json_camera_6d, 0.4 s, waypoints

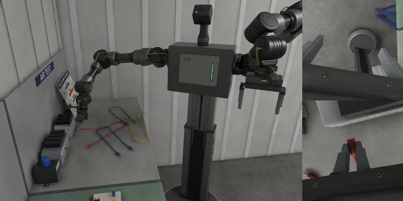R -475 182 1541, -25 91 33, -15 -37 92, 13. L 379 25 829, 0 93 38, -92 -14 36, 110. Base. Camera 1710, 0 -93 -38
{"right": {"position": [-0.475, 0.182, 1.541], "rotation": [-0.956, -0.184, -0.229, -0.148, -0.374, 0.916], "gripper": 0.013}, "left": {"position": [0.379, 0.025, 0.829], "rotation": [-0.383, 0.351, -0.854, -0.924, -0.144, 0.355], "gripper": 0.110}, "base": [0.000, 0.000, 0.000]}

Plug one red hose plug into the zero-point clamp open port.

{"right": {"position": [-0.497, 0.183, 1.542], "rotation": [-0.956, -0.184, -0.229, -0.147, -0.374, 0.916], "gripper": 0.000}, "left": {"position": [0.378, 0.025, 0.829], "rotation": [-0.384, 0.351, -0.854, -0.923, -0.144, 0.356], "gripper": 0.110}, "base": [0.000, 0.000, 0.000]}
